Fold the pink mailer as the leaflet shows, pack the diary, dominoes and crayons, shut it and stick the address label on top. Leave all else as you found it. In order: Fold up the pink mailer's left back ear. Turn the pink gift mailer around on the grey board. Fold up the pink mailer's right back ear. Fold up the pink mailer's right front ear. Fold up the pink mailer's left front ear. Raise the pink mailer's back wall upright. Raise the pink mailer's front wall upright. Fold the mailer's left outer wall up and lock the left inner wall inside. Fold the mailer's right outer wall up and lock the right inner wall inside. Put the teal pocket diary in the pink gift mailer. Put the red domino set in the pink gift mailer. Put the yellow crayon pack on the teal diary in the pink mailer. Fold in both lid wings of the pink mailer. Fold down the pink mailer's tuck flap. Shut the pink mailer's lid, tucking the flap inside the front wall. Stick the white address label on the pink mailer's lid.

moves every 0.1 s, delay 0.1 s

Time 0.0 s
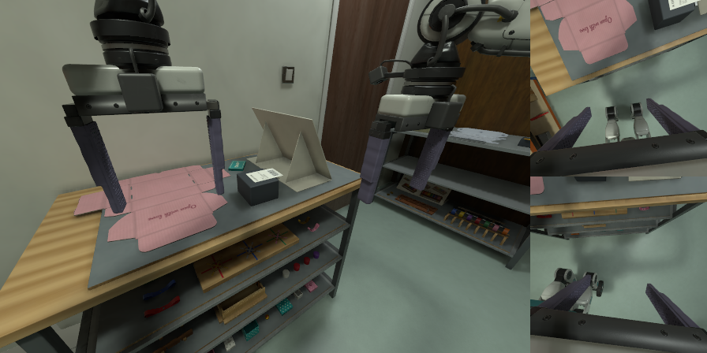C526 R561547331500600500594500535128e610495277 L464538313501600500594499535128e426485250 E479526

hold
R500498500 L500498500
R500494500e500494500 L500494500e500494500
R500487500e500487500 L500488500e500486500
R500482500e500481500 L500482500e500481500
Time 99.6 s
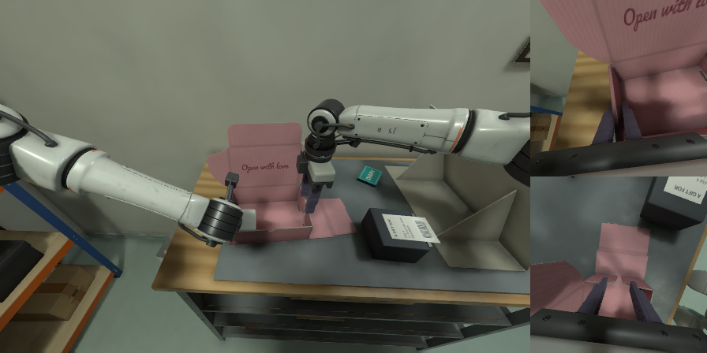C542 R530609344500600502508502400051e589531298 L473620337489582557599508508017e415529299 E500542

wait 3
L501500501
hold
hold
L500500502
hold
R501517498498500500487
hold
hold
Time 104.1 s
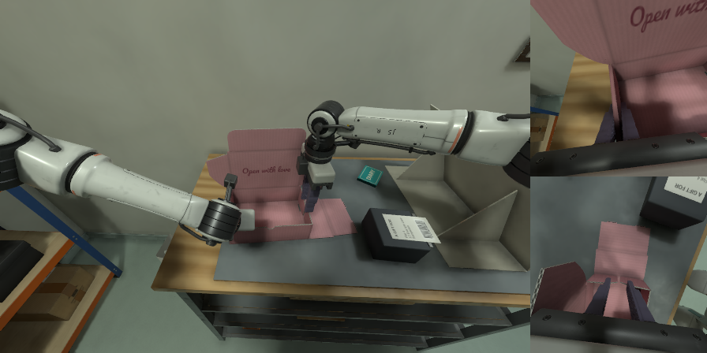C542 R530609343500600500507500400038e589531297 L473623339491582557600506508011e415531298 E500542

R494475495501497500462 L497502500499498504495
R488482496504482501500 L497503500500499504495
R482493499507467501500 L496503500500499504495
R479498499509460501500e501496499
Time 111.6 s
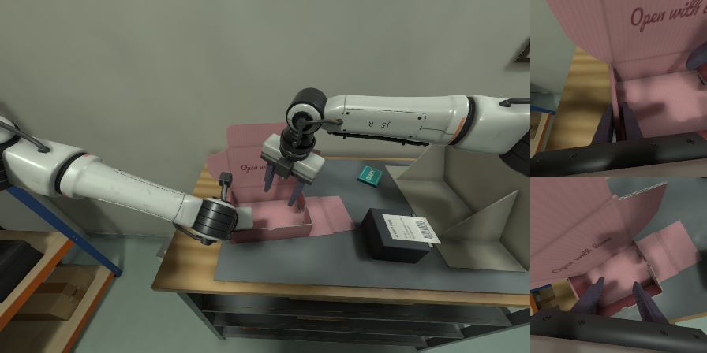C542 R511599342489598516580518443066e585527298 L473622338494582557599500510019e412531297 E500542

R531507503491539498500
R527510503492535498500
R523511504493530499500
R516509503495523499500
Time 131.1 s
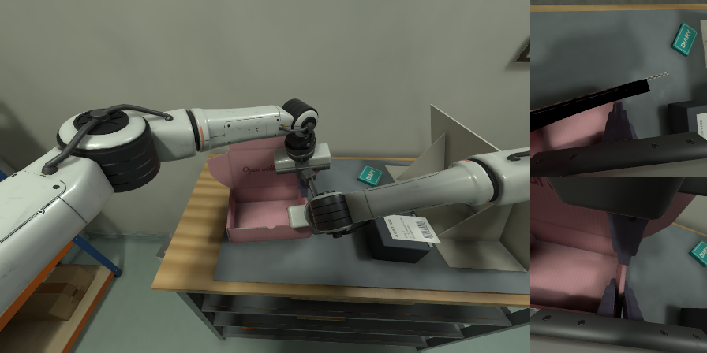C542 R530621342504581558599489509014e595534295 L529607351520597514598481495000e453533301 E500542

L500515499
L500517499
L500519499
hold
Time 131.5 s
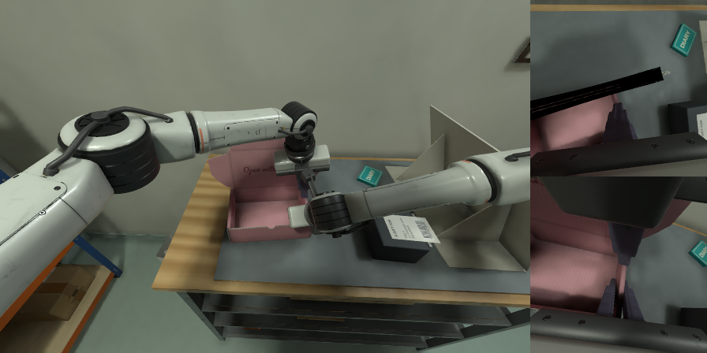C542 R531621343504581558599488509015e595534295 L529608352521597514598480495000e452534302 E500542

R501500501500500498513 L500517499
R501499500499500502500 L500510500
R501499500499501506500 L499502500
R502499500500501504500 L498493500
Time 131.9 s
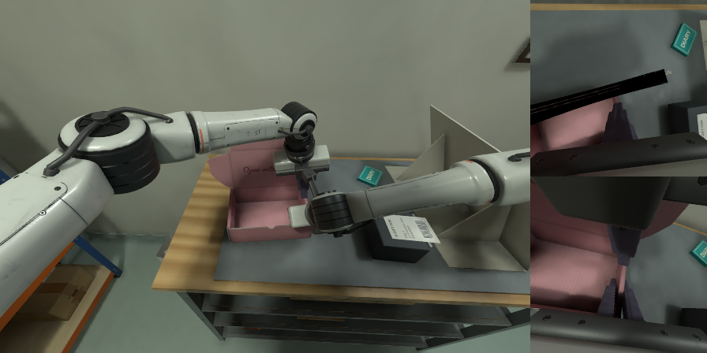C542 R530621343502582558599491510013e597534294 L529608351521597514598480495000e453534302 E500542

R500499500500500501500 L498485500
L498486501
L499495500
hold
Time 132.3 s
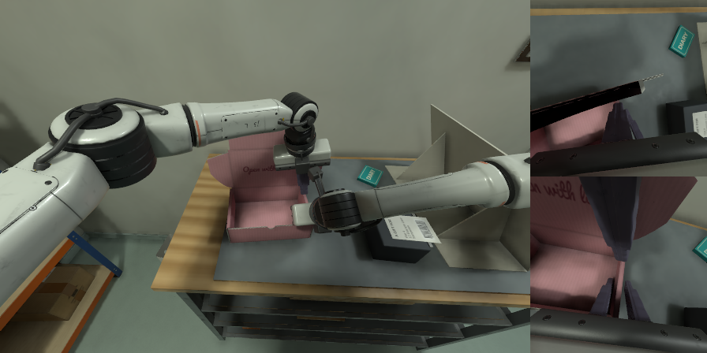C542 R531621342499582557599495509028e599534293 L528603351520597514598480495000e452531301 E500542

hold
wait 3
R500501499
L501500499
R501500499
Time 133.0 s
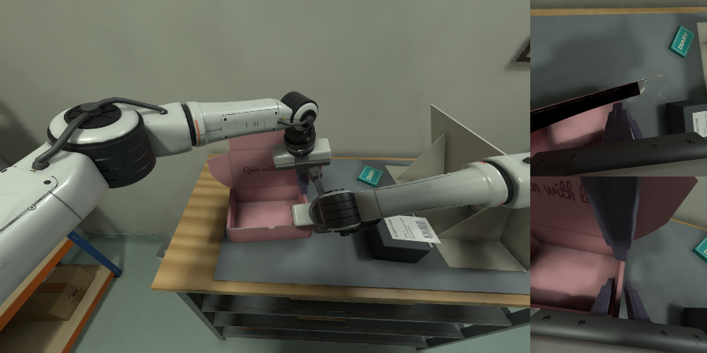C542 R531621342499582557599495509028e599534293 L528603351520597514598481495000e452531301 E500542

hold
R500500500
L497499499500500501530
L481494492498498503500e485489501
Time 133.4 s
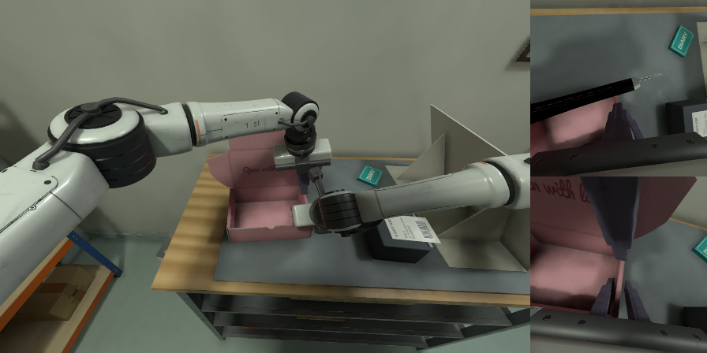C542 R531621342499582557599495509028e599534293 L528603351520597514598481495000e452531301 E500542

L465488484496497505500e473483502
L456485482495496506500e466482500
L453487483494496506500
L452488485494496507500
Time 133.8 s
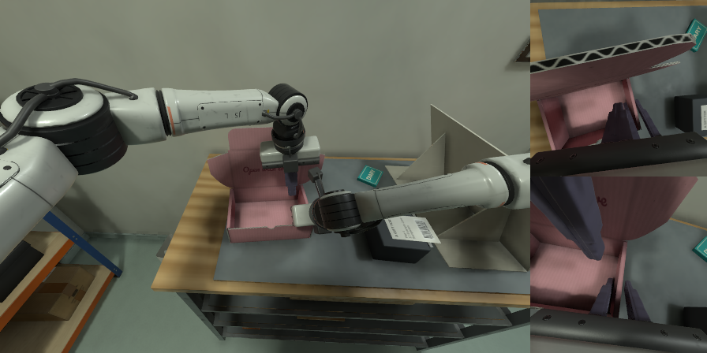C542 R531621342499582557599495509028e599534293 L516599345514599510599486499000e442525302 E500542

R500497500499500500500 L452489486494497507500
R501483498494500500500 L451490487494497507500
R502467495489500499500 L452488486495497506500
R502459494487500499500 L460478485497498504500
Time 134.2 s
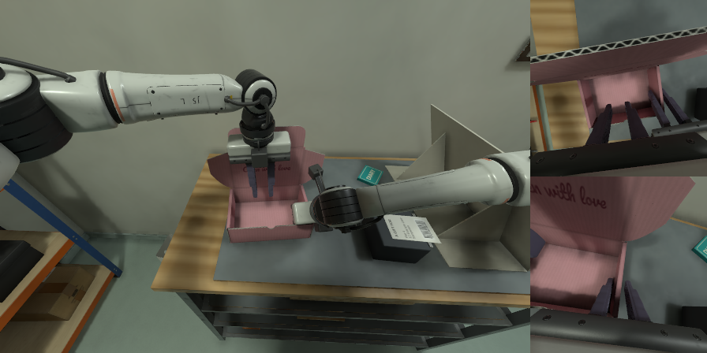C542 R531618341499584554599495509028e599532292 L495594339504600503600496505030e428520300 E500542

R505460493487501499540 L468467483498500502500
R520464492492506500540 L472461483499502501500e473478485
R537471492498510500540 L472460483
R548481497502512500540 L472460482499502501500
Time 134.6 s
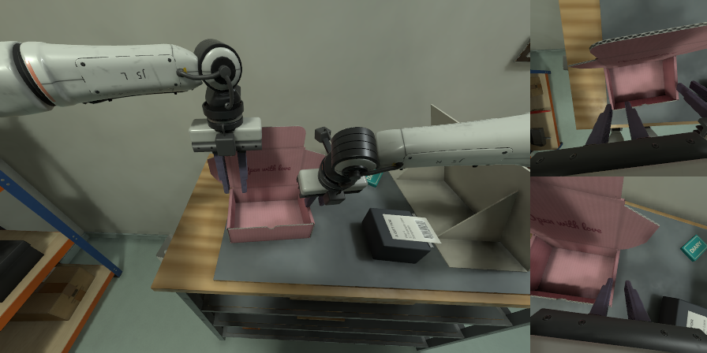C542 R535601339501592540600496507028e603520288 L480581332501600500600499506030e414513294 E500542

R551491504502512500540 L473461482499502501500
R552497510502512500537 L472462483499502500500
R552500514502512499500e521502478 L472462484
R548502520502513499500 L475465485500501501500
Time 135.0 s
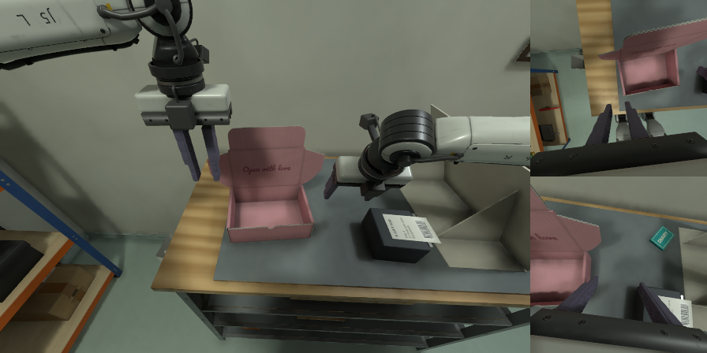C542 R556595340508591542599496489103e616521277 L467564324501600500600499503030e403507287 E500542

R543504526502513500500 L479470487500502501500
R538508533502512500500 L484478490
R533510540503512500500 L489485493
R529511544503512499500 L494492497
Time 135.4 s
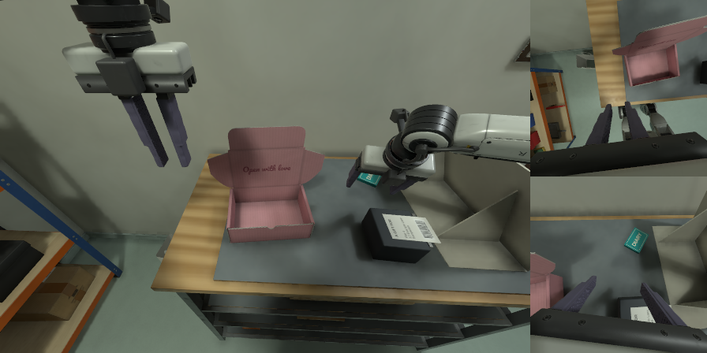C542 R576597351516590542596497471102e620523273 L458551319500600501600500500030e396503280 E500542

R527511546503512499500 Le500496498
R527511546503512500500
R526510545503512500500
R524509541503511500500
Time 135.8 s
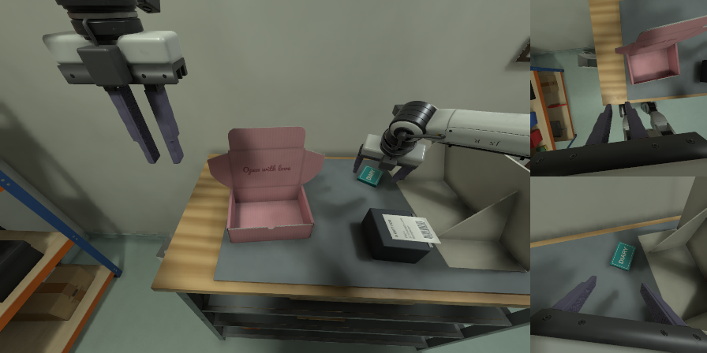C542 R588602370524588541588498453102e613526281 L457549318500600500600500501030e396502279 E500542

R519508536503509500500
R515506527502506500500
R509504519502504500500
R504502510
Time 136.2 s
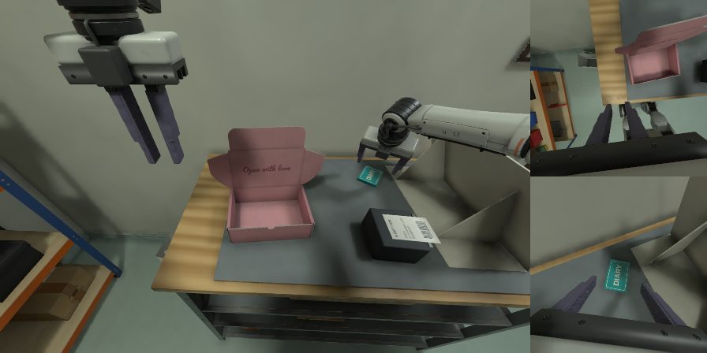C542 R598606385529587539581499442102e603531290 L457549318500600500600500501030e396502279 E500542

hold
R499500501
hold
R499500500500501500500
